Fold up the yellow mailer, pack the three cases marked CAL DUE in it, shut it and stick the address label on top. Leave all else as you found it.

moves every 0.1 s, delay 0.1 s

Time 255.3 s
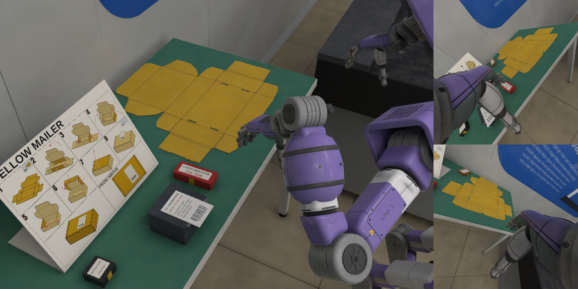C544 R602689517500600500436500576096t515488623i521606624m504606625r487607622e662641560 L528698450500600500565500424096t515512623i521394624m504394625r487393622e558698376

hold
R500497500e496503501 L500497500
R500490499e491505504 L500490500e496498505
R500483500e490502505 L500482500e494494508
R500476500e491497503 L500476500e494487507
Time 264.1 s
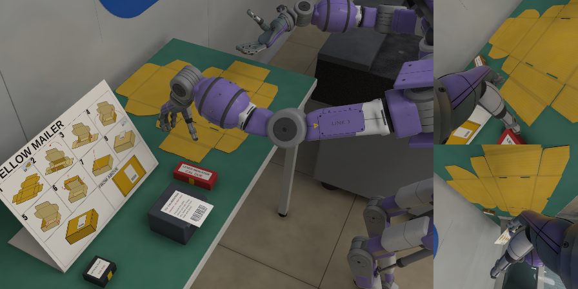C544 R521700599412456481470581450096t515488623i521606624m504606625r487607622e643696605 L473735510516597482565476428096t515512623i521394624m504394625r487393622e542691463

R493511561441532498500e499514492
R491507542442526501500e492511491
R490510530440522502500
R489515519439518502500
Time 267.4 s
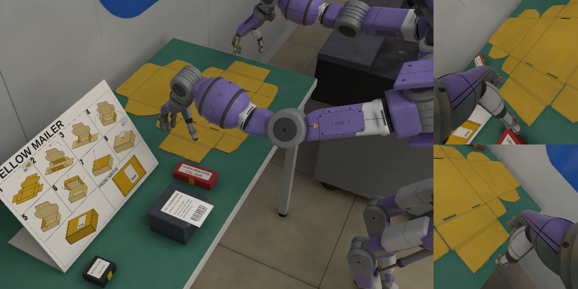C544 R530738625520598497403521513068t514517626i523610622m503590627r485590624e607686587 L473735510516597482565476428096t515512623i521394624m504394625r487393622e542691463

Rt506536487i500507497m501484498r500484499
Rt507534482i500506497m501485496r502485498
Rt507529478i500506496m501486495r502485497
Rt506525476i501506496m501486494r502485496
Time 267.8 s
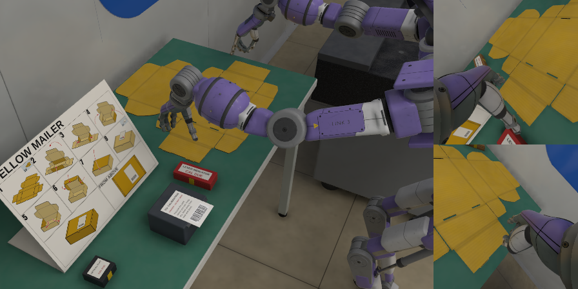C544 R530738625520598497403521513017t520561611i524618619m504569623r486570623e607686587 L473735510516597482565476428096t515512623i521394624m504394625r487393622e542691463

Rt505518480i501506496m500487493r502486495
Rm500487492r502486494
Ri500506496m500488492r502487493
Ri500506496m501489491r502488492 Lt514507497i501491496m500490498r499490497
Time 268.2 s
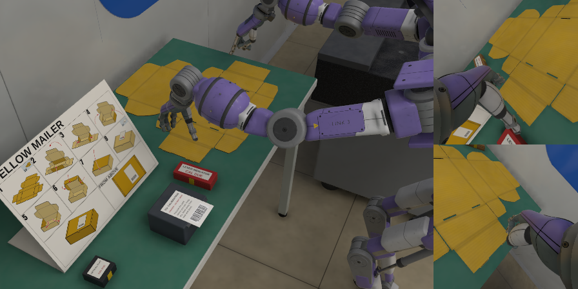C544 R530738625520598497403521513000t527584588i525621617m505551614r488551616e607686587 L473735510516597482565476428096t515512623i521394624m504394625r487393622e542691463

Rt504499500i500506496m501490491r502488491 Lt516517492i502493497m500484495r498485494
Ri501506496m500490490r501489491 Lt514519490i503494497m501484495r497485493
Rt505499500i501506496m500491490r501490490 Lt510513492i502494497m501484494r497485492
Rt504500499i501506496m500492490r501491490 Lt512506494m500485492r498486491
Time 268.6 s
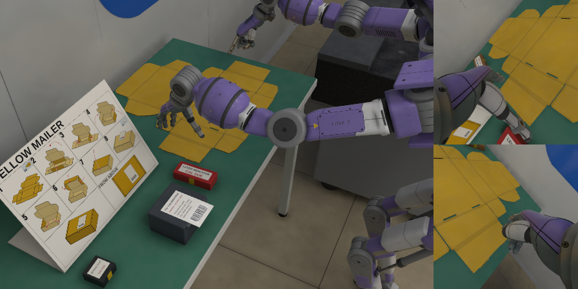C544 R530738625520598497403521513000t531583588i525626613m505538602r490536605e607686587 L473735510516597482565476428096t531529615i523390623m504377621r485378615e542691463

Rt503500500i501505496m500493489r501491489 Lt514502496i501493497m500485491r498486490
Rt498500500i500505495m500494488r501492489 Lt513501497i501493497m500488493r499487489
Rt495500501i500505495m500495490r501494489 Lt511500497i501494497m500493496r499490490
Ri500506494m500498492r501497492 Lt515501493i500494496m500495497
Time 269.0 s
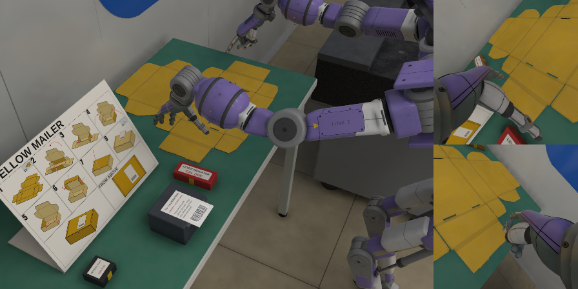C544 R530738625520598497403521513000t532583587i526633608m505529587r491525591e607686587 L473735510516597482565476428096t548528613i524383619m505359611r483359602e542691463

Rt496500500i501508491m500500494r500499494 Lt515504490i500494496m500495496
Ri501508492m500501496r500500495 Lt514501492i500494496m500495497
Rt498500500m500502496r500501495 Lt510499494m500496497
Rm500502496r500501495 Lt509499495i501494496m500497498
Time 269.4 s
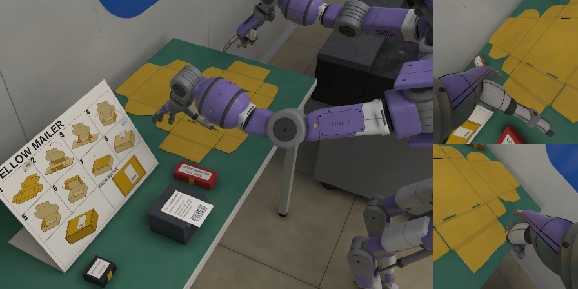C544 R530738625520598497403521513000t527583587i526643598m505528580r492523582e607686587 L473735510516597482565476428096t566531602i524379617m505353607r482356598e542691463

R500501500i500500499m500502496r500501496 L500501500t509498495i501494496m500496497
R500508500i500501499m500502496r500501496 L500508501t507499497i501494496
R500516500i500500499m500502496r500501496 L501517502t508498496i500494496m500497497
R501524500m500502496r500502496 L501525502t508499494i500494495m500498498
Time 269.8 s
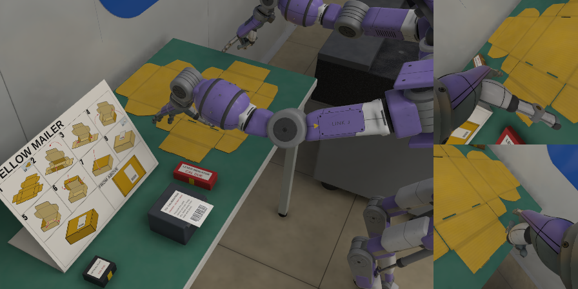C544 R530740625520598497403521513000t527583588i527644596m505531574r492525576e606687587 L473737510516597482565476428096t576527598i525374614m504348604r482356598e542691463

R501529500m500503496r500502496 L502529502t511499490i500494495
R500525500m500503497r500502496 L502524502t512498490
R500518500m500503497r500502496e487485491 L501518500t510497492i501494495
R501513498m500503497r499502496e490490493 L500513500t509498490i501495495
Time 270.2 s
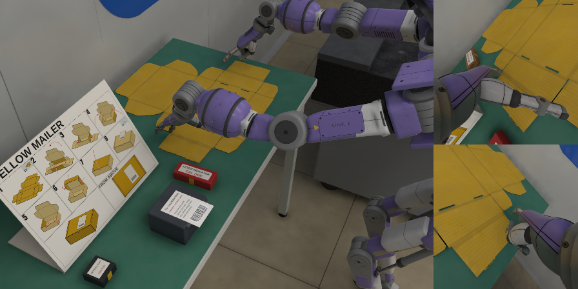C544 R530751625520598497403521513000t527583588i527643597m505535569r492527571e604686584 L473748511516597482565476428096t591522589i525370610m504347602r482356598e544695465

R502511498m500503497r499502496e496500497 L501512500t509500486i501495495
R501508499m500503497r499502496e499503499 L501512500t509498487i501495495
Rm500503497r500503497e500502500 L501511499t507498492i501495495
R500500500500500499500i500500501r500503497 L501510499t505498494i501495495
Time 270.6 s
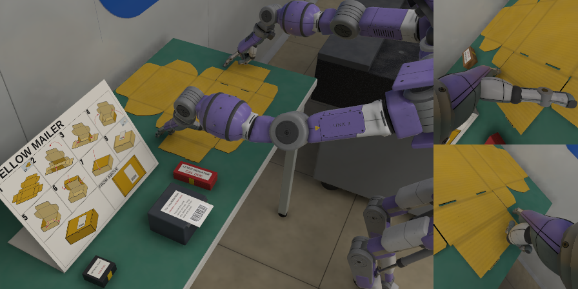C544 R531755624520598497403520513000t527583588i527644596m505539565r491530566e601684582 L473752511515597483565477428096t602520574i525365607m504347602r482356598e545695466

Rr500503497 L501508499t505498491i501495495
R499501501r500503497 Lt507499486i502495495
Ri500499501r500503497 Lt507496488i502495495
Ri501501498r499503497 Lt505496490i502496494m500502502
